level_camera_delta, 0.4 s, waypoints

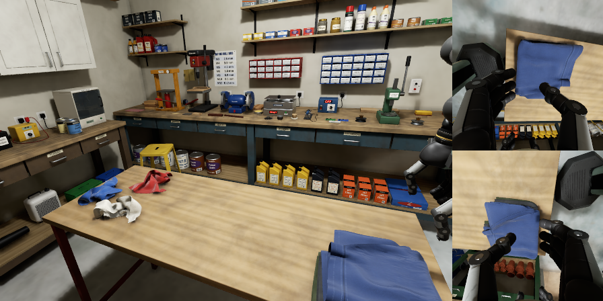R 531 377 559, -10 99 4, 94 11 -33, 39, tips 0 -29 145, 23 28 147, 0 28 147, -23 28 147. L 464 373 382, -10 99 4, -93 -11 35, 40, tips 0 30 145, 23 -28 146, 0 -28 147, -23 -28 146. Base. Camera 1463, -2 37 93, 100 5 0

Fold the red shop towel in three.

R499500500500500500501t500500500i500500500m500501500r500500500 L500500500500500500501t500500500i500500500m500500500r500500500 B477395546
